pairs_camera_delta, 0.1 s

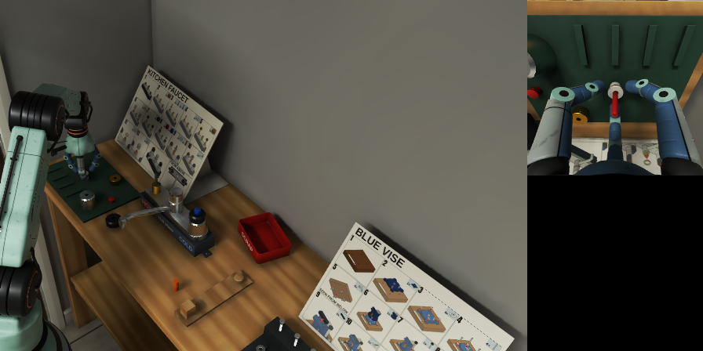R -577 -15 1634, -11 77 63, -23 -63 74, 36, tips 0 -26 147, 22 13 147, -23 13 147. Base. Camera 1125, 11 -77 -63

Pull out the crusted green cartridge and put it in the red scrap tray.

position x=+1 y=-11 z=-9 grip=+1 thumb thumb_x=+0 thumb_y=+0 thumb_z=+0 index index_x=+0 index_y=+0 index_z=+0 middle middle_x=+0 middle_y=+0 middle_z=+0 | base forward=+0 left=+0 turn_left=+0.0
